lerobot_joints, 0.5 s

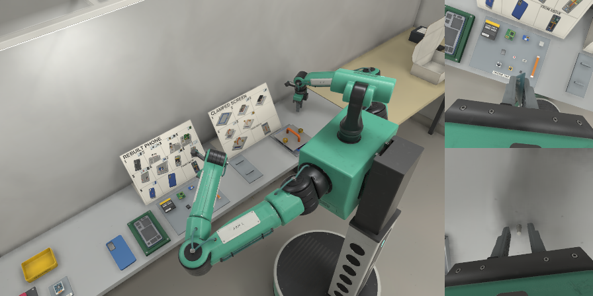R joints 67 63 -84 77 -97 75 -1, 604 -531 23, -1 0 -100, 25 -97 0, 32. L joints 65 74 -59 134 -111 86 -123, 485 329 235, 41 0 -91, -1 -100 0, 11. Torso joints 650. Base. Camera -288 865 1357, 54 -45 -71, -71 -70 -9
{"right_j1.pos": 67.4, "right_j2.pos": 63.2, "right_j3.pos": -83.6, "right_j4.pos": 77.0, "right_j5.pos": -96.8, "right_j6.pos": 74.8, "right_j7.pos": -0.7, "right_grip.pos": 29, "left_j1.pos": 65.0, "left_j2.pos": 74.2, "left_j3.pos": -59.2, "left_j4.pos": 134.5, "left_j5.pos": -110.8, "left_j6.pos": 86.2, "left_j7.pos": -123.2, "left_grip.pos": 10, "t1.pos": 649.7, "forward.pos": 0.0, "left.pos": 0.0, "turn_left.pos": 0.0}

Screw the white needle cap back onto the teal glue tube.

{"right_j1.pos": 66.6, "right_j2.pos": 62.9, "right_j3.pos": -83.7, "right_j4.pos": 76.5, "right_j5.pos": -97.0, "right_j6.pos": 73.8, "right_j7.pos": -0.8, "right_grip.pos": 29, "left_j1.pos": 65.0, "left_j2.pos": 74.3, "left_j3.pos": -59.1, "left_j4.pos": 134.5, "left_j5.pos": -110.7, "left_j6.pos": 86.3, "left_j7.pos": -123.2, "left_grip.pos": 9, "t1.pos": 649.8, "forward.pos": 0.0, "left.pos": -0.1, "turn_left.pos": 0.0}
